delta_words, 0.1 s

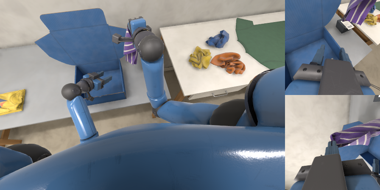R -45 331 465, -32 31 90, 10 95 -29, 2. L -215 577 375, 41 55 72, 87 0 -49, 50. Base. Camera 1594, 0 92 40, 100 0 0

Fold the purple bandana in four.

R right 0 open 1 L right 12 up 2 near 2 tipaway 1 ccw 3 tipright 1 B500500500
